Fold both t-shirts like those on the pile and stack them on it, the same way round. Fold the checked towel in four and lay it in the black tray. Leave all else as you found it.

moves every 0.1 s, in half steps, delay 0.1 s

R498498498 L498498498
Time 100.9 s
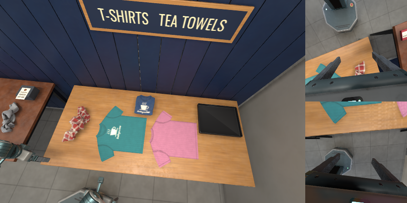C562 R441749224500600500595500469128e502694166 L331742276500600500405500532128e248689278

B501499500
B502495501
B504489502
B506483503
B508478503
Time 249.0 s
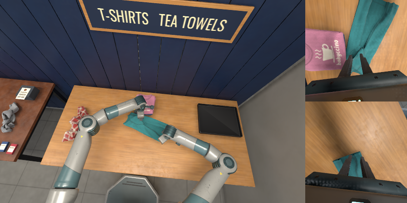C562 R534775313501600508419506442035e605707262 L489775356499600496514496401030e419700312

R491496485504530500500 L572476460496458502500
R493496484504530500500 L574478457496460502500
R495496488502522500500 L554484467498470502500
L529490480500484502503
L507496492500494500500
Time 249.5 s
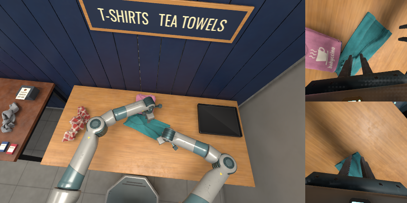C562 R533775310503599510410507458035e605708262 L501771349498600493538494408030e429698310

hold
hold
hold
hold
hold
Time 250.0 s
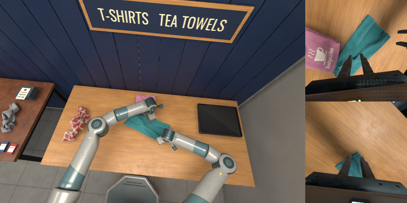C562 R533775310503599510409507459035e605708262 L503771348498600493541494409033e430698310

hold
B500499500
B503491500
B508476500
B512461500
B515452500
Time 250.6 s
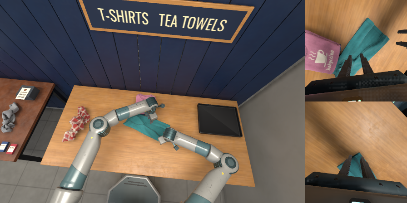C562 R540774312504599510409507459035e614708264 L510771350499600493541494409033e438698312

B515451500
B513458500
B509472500
hold
hold
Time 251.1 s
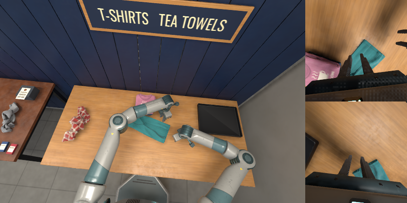C562 R561775316502599510409506459035e632708268 L530771354497600493541495409033e456698316

hold
hold
hold
hold
hold
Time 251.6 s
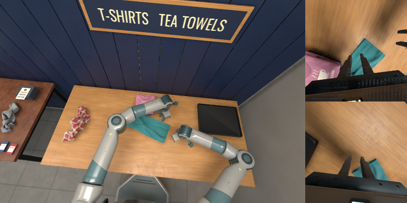C562 R560775316503599510409507459035e632708268 L529771353498600493541494409033e456698315

hold
hold
hold
hold
L476496501502492500500
